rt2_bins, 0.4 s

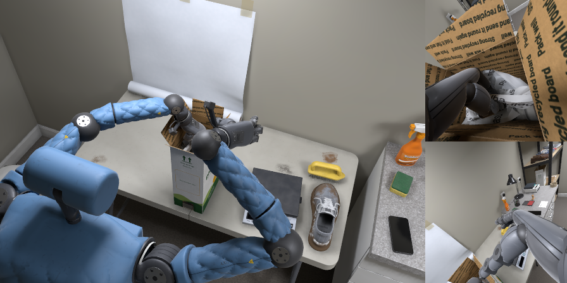R 453 -297 645, 73 42 -54, 43 -90 -12, 96, tips 17 -13 122, 29 106 124, 6 107 125, -18 107 121. L 588 -105 296, -9 19 -98, -41 89 21, 0, tips 16 -32 124, 23 -47 124, 6 -49 125, -13 -47 121. Camera -334 -511 1478, 62 22 -75, 37 -93 3

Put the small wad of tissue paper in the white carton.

0 128 128 128 128 128 128 0 128 128 128 128 128 128 128 128 128 128 128 128 128 128 127 128 127 128 255 128 128 128 128 128 128 128 128 128 128 128 128
